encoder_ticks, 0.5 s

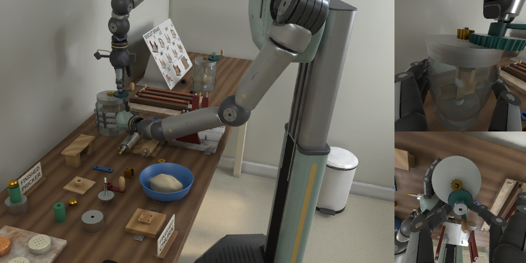R joints 99 24 -120 83 -65 11 -118, 592 -177 194, 0 -1 -100, -5 -100 1, 33, tips 0 -26 145, 23 102 130, 0 24 147, -23 101 131. L joints 20 -5 -30 49 -24 17 87, 627 -166 86, 61 -79 -9, -79 -61 1, 114, tips 0 67 146, 23 -64 147, 0 -64 147, -23 -64 147. Torso joints 926. Base. Camera 475 1311 792, -11 -88 -47, -99 10 6
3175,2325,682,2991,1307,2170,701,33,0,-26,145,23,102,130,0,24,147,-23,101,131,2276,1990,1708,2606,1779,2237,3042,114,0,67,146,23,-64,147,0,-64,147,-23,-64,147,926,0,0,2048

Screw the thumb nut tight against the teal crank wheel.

3238,2295,569,3017,1403,2224,149,33,0,-26,145,23,102,129,0,24,146,-23,103,129,2276,1990,1707,2603,1779,2240,3042,99,0,43,149,23,-51,150,0,-52,150,-23,-50,150,927,0,0,2048
